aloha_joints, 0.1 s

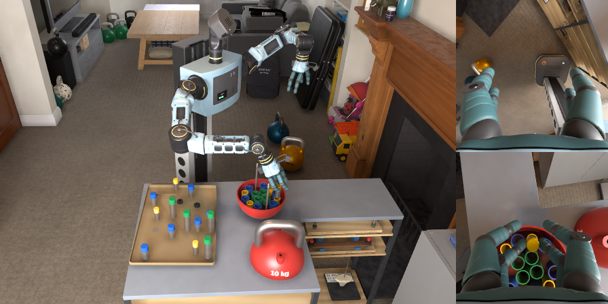R joints 62 55 -65 93 73 -63 92, 596 -237 154, 42 27 -87, 54 -84 0, 32, tips 19 -24 131, 19 24 131, -19 18 132, -19 -16 132. L joints 150 67 -124 120 119 -99 139, 367 272 357, 0 0 -100, 0 -100 0, 112, tips 19 66 131, 19 -66 131, -19 -66 131, -19 66 131. Torso joints 623. Base. Camera 1168 -1378 1158, -50 66 -56, 79 61 2
[2.620, 1.169, -2.166, 2.093, 2.083, -1.732, 2.418, 1.00, 0.019, 0.066, 0.131, 0.019, -0.066, 0.131, -0.019, -0.066, 0.131, -0.019, 0.066, 0.131, 1.084, 0.958, -1.127, 1.627, 1.280, -1.092, 1.603, 0.29, 0.019, -0.024, 0.131, 0.019, 0.024, 0.131, -0.019, 0.018, 0.132, -0.019, -0.016, 0.132, 0.623, 0.000, 0.000, 0.000]

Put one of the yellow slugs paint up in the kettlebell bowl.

[2.620, 1.169, -2.166, 2.093, 2.083, -1.732, 2.418, 1.00, 0.019, 0.066, 0.131, 0.019, -0.066, 0.131, -0.019, -0.066, 0.131, -0.019, 0.066, 0.131, 1.081, 0.953, -1.129, 1.622, 1.276, -1.088, 1.602, 0.29, 0.019, -0.024, 0.131, 0.019, 0.024, 0.131, -0.019, 0.006, 0.128, -0.019, -0.003, 0.127, 0.623, 0.000, 0.000, 0.001]
